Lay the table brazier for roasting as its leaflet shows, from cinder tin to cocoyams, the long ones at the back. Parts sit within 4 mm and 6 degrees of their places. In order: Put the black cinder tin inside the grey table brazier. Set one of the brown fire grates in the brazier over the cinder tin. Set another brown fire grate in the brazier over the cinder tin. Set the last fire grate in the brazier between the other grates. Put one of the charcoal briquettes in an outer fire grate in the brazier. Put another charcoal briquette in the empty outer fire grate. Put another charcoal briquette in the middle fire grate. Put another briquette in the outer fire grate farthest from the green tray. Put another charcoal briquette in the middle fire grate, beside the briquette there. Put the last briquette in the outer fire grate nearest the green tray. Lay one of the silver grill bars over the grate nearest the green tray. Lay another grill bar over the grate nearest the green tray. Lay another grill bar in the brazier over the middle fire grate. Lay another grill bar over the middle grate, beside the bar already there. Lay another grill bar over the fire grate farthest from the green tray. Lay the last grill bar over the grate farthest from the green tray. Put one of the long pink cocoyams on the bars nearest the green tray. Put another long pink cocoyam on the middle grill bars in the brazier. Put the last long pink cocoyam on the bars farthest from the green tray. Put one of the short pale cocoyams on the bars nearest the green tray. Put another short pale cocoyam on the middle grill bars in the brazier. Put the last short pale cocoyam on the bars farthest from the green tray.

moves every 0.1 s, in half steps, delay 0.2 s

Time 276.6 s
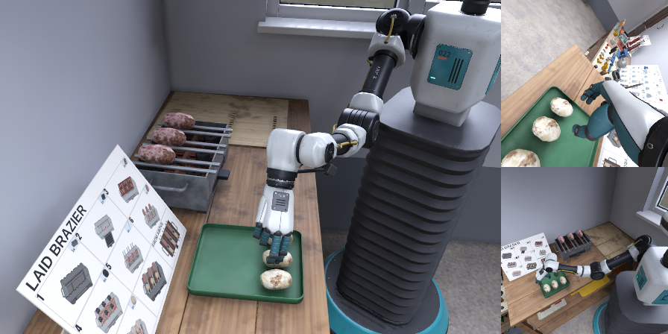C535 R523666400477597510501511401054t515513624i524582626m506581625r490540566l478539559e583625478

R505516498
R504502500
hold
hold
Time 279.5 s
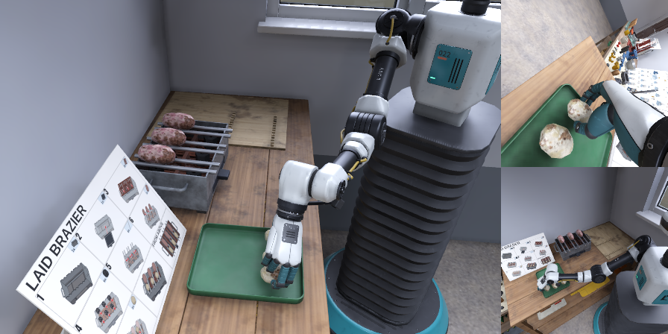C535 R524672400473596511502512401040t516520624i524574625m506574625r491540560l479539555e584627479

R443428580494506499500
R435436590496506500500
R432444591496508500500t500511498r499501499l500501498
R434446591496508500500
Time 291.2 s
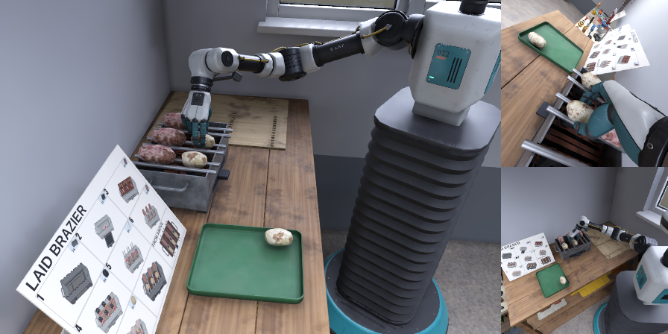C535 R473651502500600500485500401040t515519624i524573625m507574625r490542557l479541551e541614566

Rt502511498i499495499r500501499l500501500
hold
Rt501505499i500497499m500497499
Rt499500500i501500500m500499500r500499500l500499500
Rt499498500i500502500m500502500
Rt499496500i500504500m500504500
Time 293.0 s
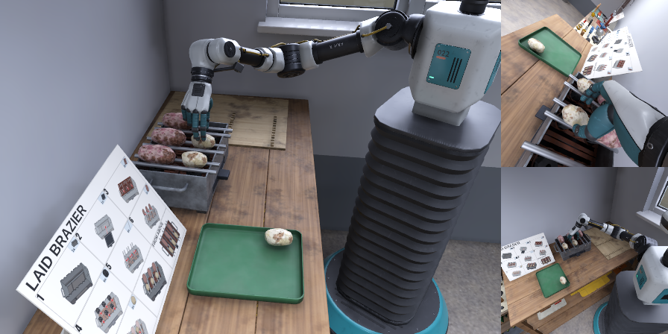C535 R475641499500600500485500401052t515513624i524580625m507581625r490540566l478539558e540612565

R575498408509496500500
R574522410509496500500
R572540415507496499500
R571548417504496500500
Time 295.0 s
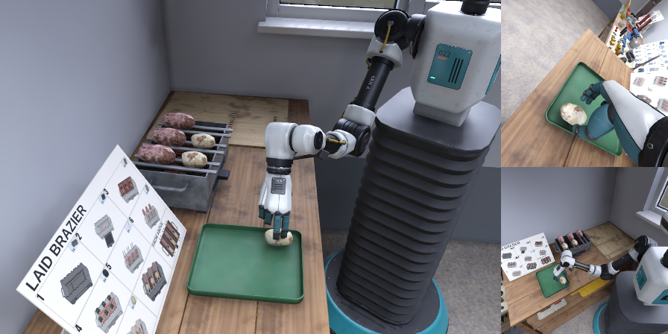C535 R527671434501599512490512401052t515513624i524580625m507581625r490540566l479539559e582645502

hold
R503500499t500499500i500502500m500501500
R502522501500498500500
R502544501
R503552503500498500500
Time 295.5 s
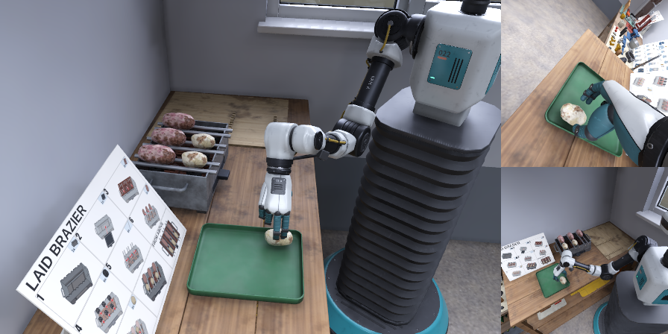C535 R527672434501599512491512401053t515513624i524581625m507581625r490540566l479539559e582646502

R504542502
R504524502
hold
hold
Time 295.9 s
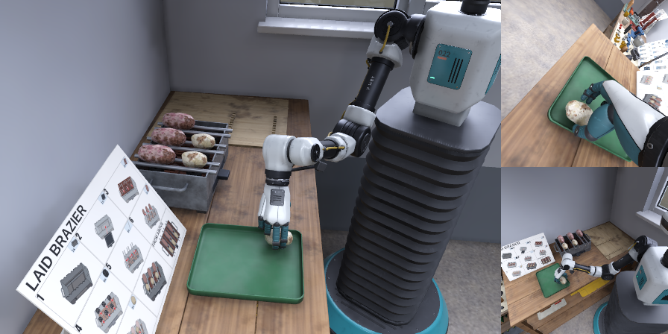C535 R527681434501599512492512401054t515513624i524582625m507581625r490540566l479539559e584647504

hold
Rt500505500i500495500m500495500
hold
Rt500505500i500495500m500495500
Rt500504500i500495500m500495500
Rt500499500m500495500
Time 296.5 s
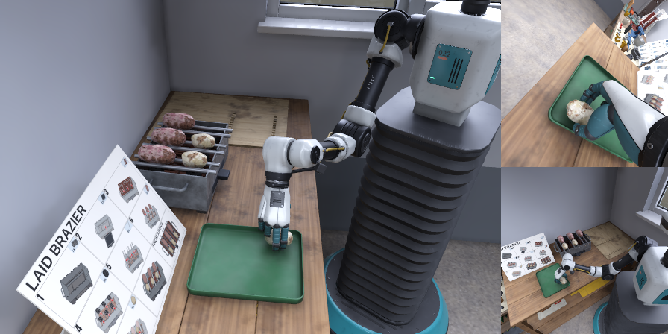C535 R527682434501599512492512401046t515516624i524577625m507577625r490540566l479539559e584647504

Rt500501500i499500500m500499500
Rt500506499i499500500m500499499r500500499l500500499
Rt501512499i499497500m499498499r500500497l500500497
Rt501512498i500495499m499496498
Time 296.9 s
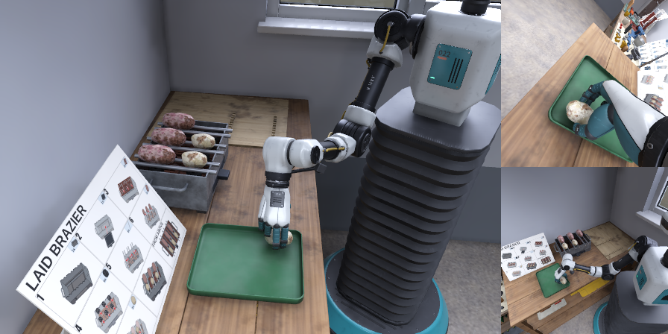C535 R528682434501599512492512401044t515516624i524575625m507575626r490540566l479539559e584647504

Rm500495499r500500497l501500497
R502490501t500511499i500493499m500493499r500500497l501501498
R502476501r500500497l501501498
R497458507r500500497l500500498
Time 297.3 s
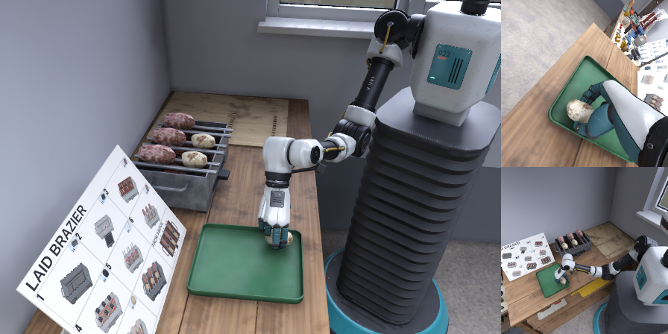C535 R528681434501599512492512401040t515519624i524575625m506575625r490540562l479540555e584647504

R490444522
R479438548503500499500t501511498r500501497l500500498
R470436574505500498500
R460436596507502499500
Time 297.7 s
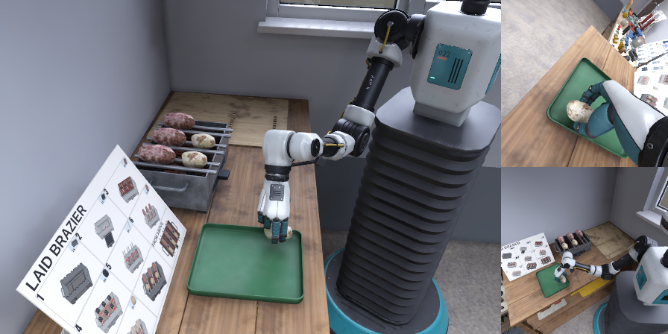C535 R526674436501599512492512401040t515519625i524574625m506574625r490540559l479540554e581647505

R457438604507502499500r499501499l500501499
R456442605507502499500
R457442604507502499500
R460442603507502499500r500501499l500501499
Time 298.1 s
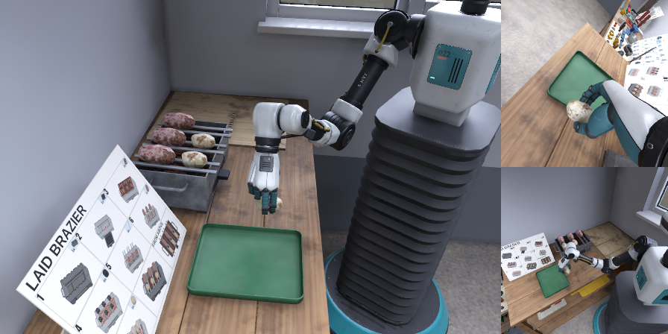C535 R519663454502599516491516402040t515519625i524574625m506574625r490541557l479541552e568646520

R460440603507502499500
R462440603507502499500
R460440603507502499500
R460440603507502499500
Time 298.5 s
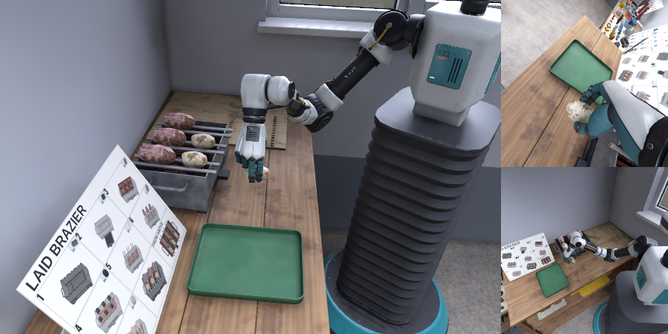C535 R509651476503598521490521403040t515519625i524574625m506574625r490542556l478542551e554638542

R458442602507502499500
R453446604507502499500
R448452604509504500500
R439464600509504500500
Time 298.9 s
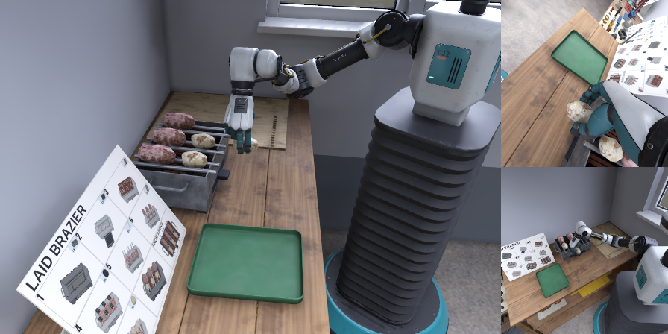C535 R502642494503597525489525404040t515519625i524574625m506574625r490542556l478542551e543617567

R431476594509502500500
R420496589509502500500
R414516583511502500500
R426534566509502500500
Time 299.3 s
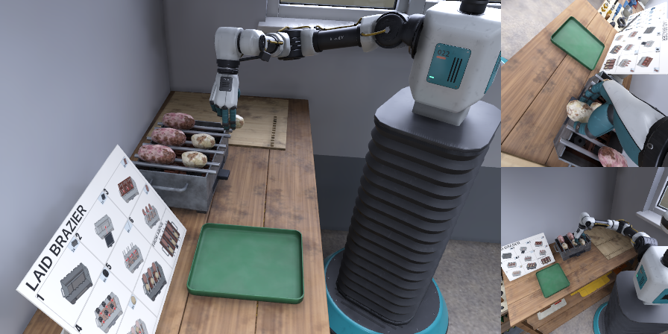C535 R488637515504595531487531406040t515519625i524574625m506574625r490542556l478542551e541598579

R451544542507500499500
R475538522
R492522509
hold
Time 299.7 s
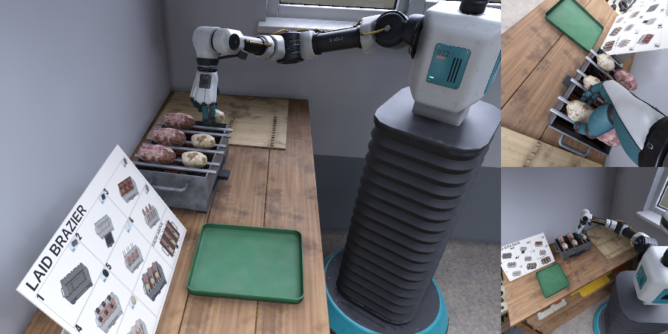C535 R477644525506594535487535407040t515519625i524574625m506574625r490542556l478542551e540606573

hold
hold
R503502499
R504510502501502503500
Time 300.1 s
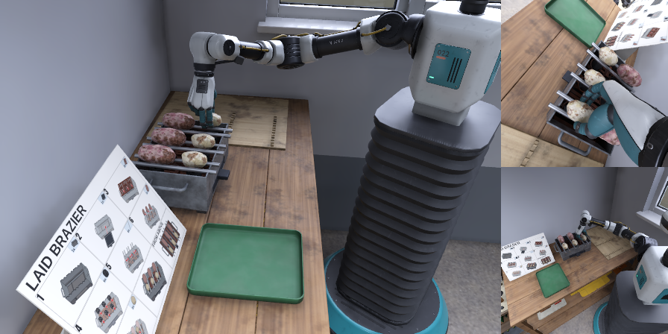C535 R476646526505593535487536407040t515519625i524574625m506574625r490542556l478542551e540607572

R504520502
R504524502
R503518499
hold
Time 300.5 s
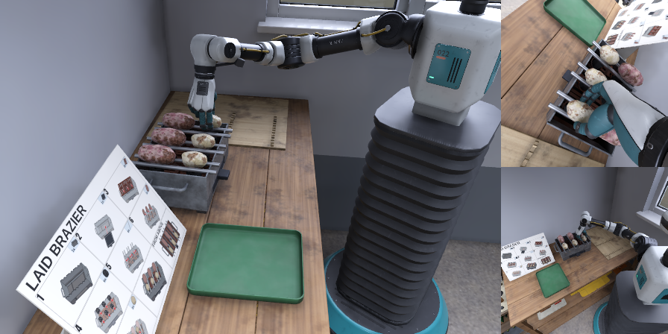C535 R476649526505593536486536408040t515519625i524574625m506574625r490542556l478542551e541608573

R504498500
hold
hold
hold
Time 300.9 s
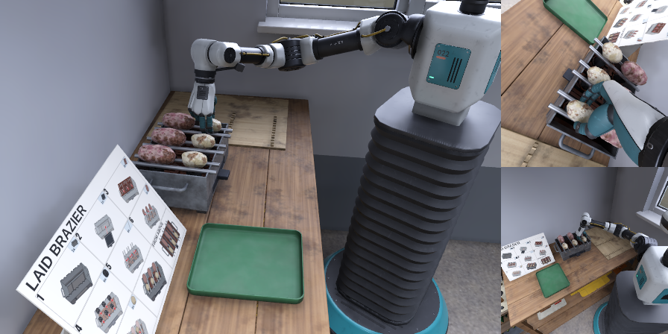C535 R476651526505593536486536408040t515519625i524574625m506574625r490542556l478542551e542609573

R502498501t500508499i499496500m500496499r500501500
Rt500503500i500499500m500499500
Rt500499500i500501500m500501500r500499500
Rt500497500i500503500m500503500r500499500
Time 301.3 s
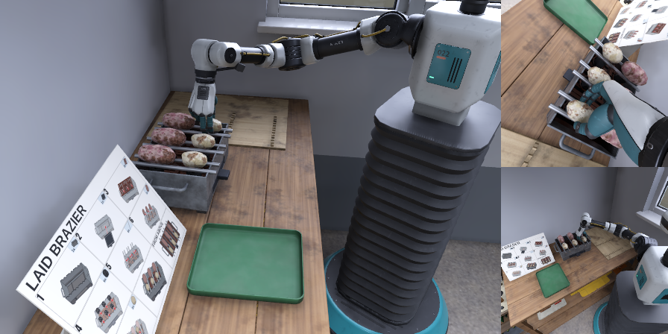C535 R476651526505593536486536408040t515519625i524574625m506574625r490542556l478542551e542609573

Rt500495500i500505500m500505500
Rt500492500i500508500m500508500r500500503l500498504
Rt500495500i500505500m500506500r500499503l500499503
Rm500503500r500499507l501498506
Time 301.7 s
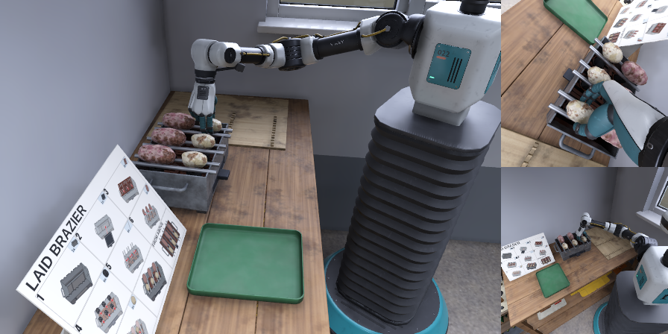C535 R476651526505593536486536408049t515515625i524578625m506578626r490542556l478542551e542609573

R503494499l500500503
R503482499l500500503
R503466499t500501500r500500502l500500502
R504442500r500500502
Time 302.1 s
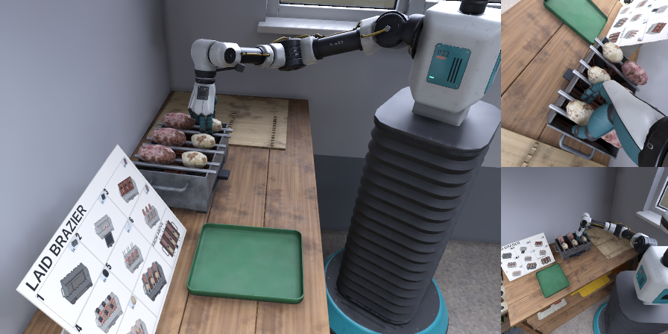C535 R476650526505593536486536408057t515511625i524582625m506583626r490540564l478540557e541609573

R507422499r500500502
R523408488l501500501
R539402475
R557402464l500499501
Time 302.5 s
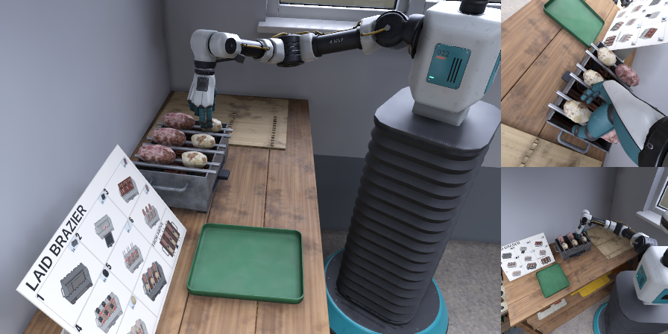C535 R477637525504593536485536408056t515511625i524582625m506583626r490540566l478540559e540603574

R567406457l500499501
R577420448
R580440445
R568472453
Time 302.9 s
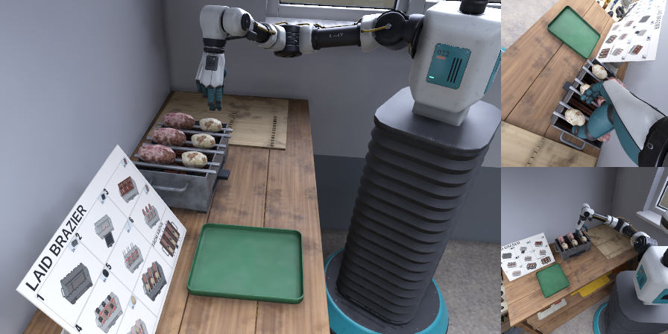C535 R487622518504593536485536408056t515511625i524582625m506583626r490540566l478539560e539597575

R550496465
R528508480
R513504490
hold
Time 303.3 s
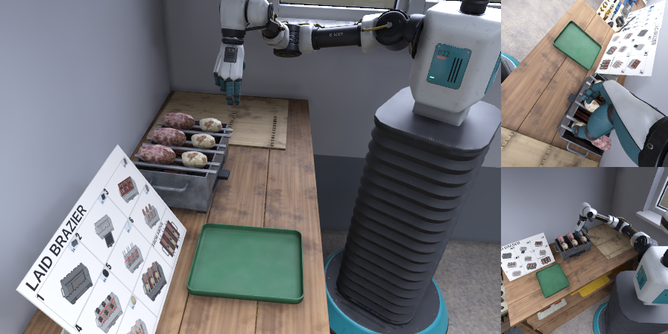C535 R499618510504593536485536408056t515511625i524582625m506583626r490540566l479539560e538598574

hold
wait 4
R501496498
hold
hold
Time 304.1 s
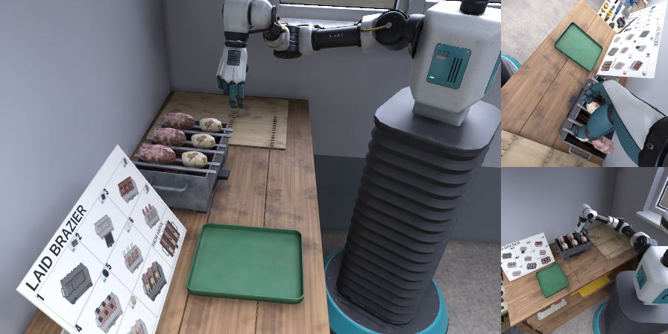C535 R499618510505593536486536408056t515511625i524582625m506583626r490540566l479539560e538599574

hold
hold
hold
hold
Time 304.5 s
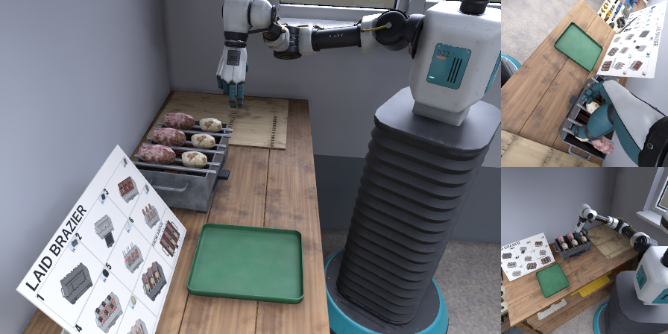C535 R499618510505593536486536408056t515511625i524582625m506583626r490540566l479539560e538599574

hold
hold
hold
hold
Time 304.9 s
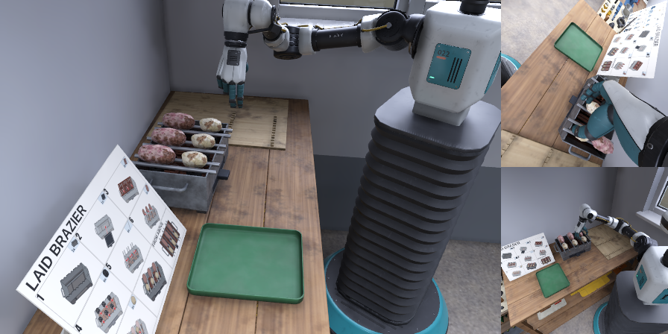C535 R499618510505593535486536408056t515511625i524582625m506583626r490540566l479539560e538599574

done
